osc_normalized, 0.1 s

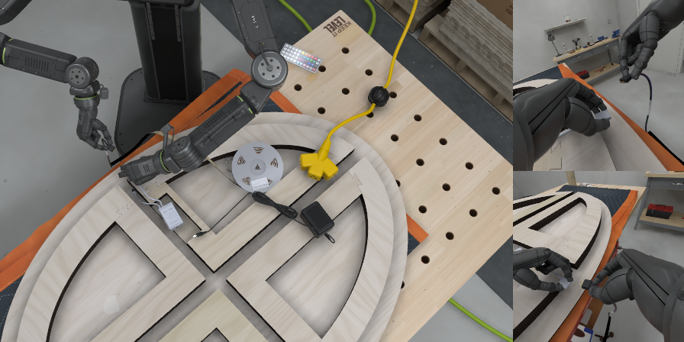R 500 -78 95, 25 61 -76, 79 -58 -20, 0, tips 13 31 104, 14 48 105, 5 38 53, -9 36 47, -18 35 43. L 548 -16 57, -26 -43 -87, -56 80 -23, 12, tips 13 -26 104, 19 -50 106, 5 -51 105, -8 -34 49, -18 -34 44. Camera 1195 257 1643, -39 4 -92, -5 100 6

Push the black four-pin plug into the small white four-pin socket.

[0.023, 0.011, -0.022, -0.052, -0.004, -0.019, 1.00, 0.000, 0.000, 0.000, 0.000, 0.000, 0.000, 0.000, 0.000, 0.000, 0.000, 0.000, 0.000, 0.000, 0.000, 0.000, -0.001, -0.001, 0.011, 0.025, 0.031, 0.028, 1.00, 0.006, -0.009, -0.006, -0.003, 0.012, -0.005, 0.004, 0.007, -0.006, 0.000, 0.000, 0.000, 0.000, 0.000, 0.000]
